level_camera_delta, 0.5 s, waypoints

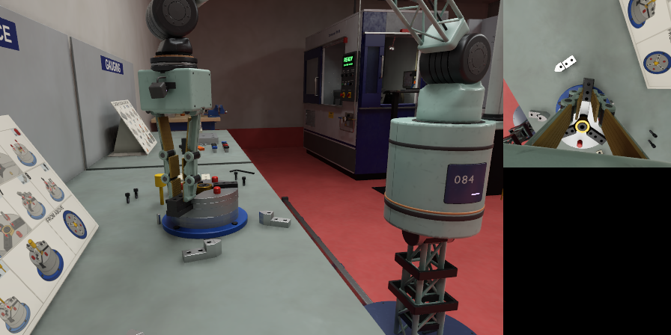R -149 198 688, 0 100 0, -93 0 36, 22. Camera 307, 0 22 98, 100 1 0

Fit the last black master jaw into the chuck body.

R509499520500500500490
